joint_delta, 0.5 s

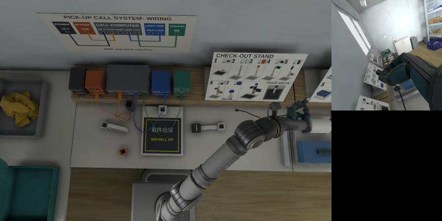R joints 13 22 -42 39 -15 57 104, 447 -392 619, 79 -50 -36, -53 -85 0, 2, tips 15 28 104, 13 47 105, 5 38 53. Torso joints 520. Base. Camera 272 22 1314, 22 0 -98, 1 -100 0

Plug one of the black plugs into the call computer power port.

R500500500500500500500499t499507498i500494498m500500501
